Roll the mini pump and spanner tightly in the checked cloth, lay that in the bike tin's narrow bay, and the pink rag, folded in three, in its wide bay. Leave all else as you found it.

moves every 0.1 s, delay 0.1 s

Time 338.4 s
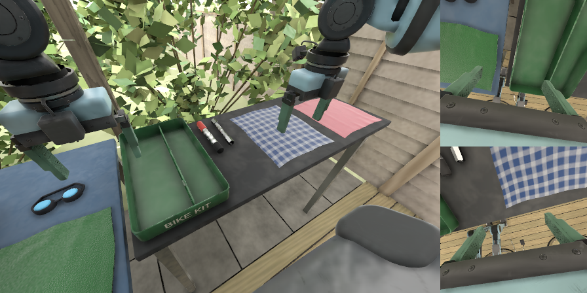C542 R551557336500600499590501543110e615498293 L445557302500600500590500544110e396515245 E474542

hold
B500499500
B501497500
B501494500
B502492500
B502489501
B503486501
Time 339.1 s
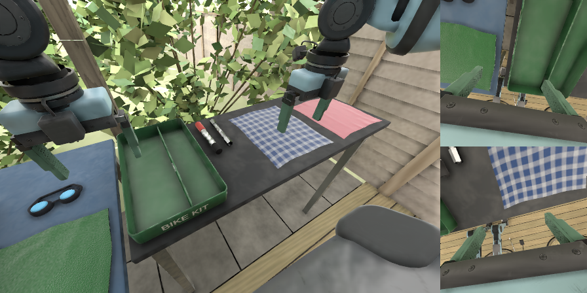C542 R551557336500600499590501543110e615498294 L445557302500600500590500544110e396515245 E474542

B503483501
B504480501
B505478501
B505476501
B505474501
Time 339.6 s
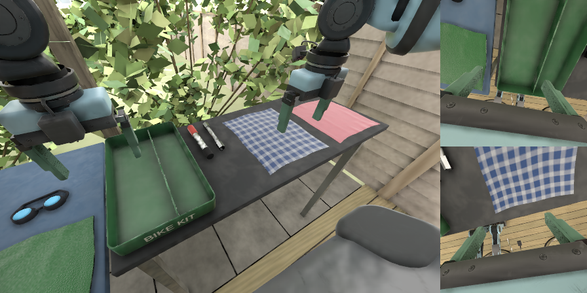C542 R551557336500600500590501543110e616498294 L445557302500600500590500544110e397515245 E474542

B506472501
B506470501
B507468502
B507466502
B507465502
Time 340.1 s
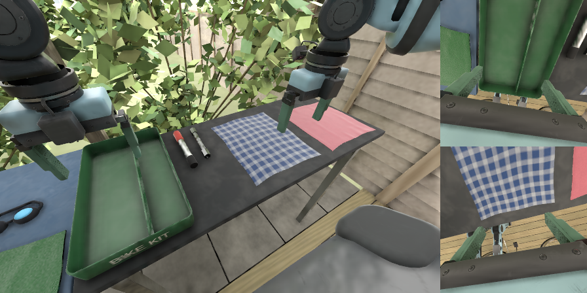C542 R551557336500600500590501543110e616498294 L445557302500600500590500544110e397515246 E474542

B507464501
B508463501
B508462502
B508462502
B508461502
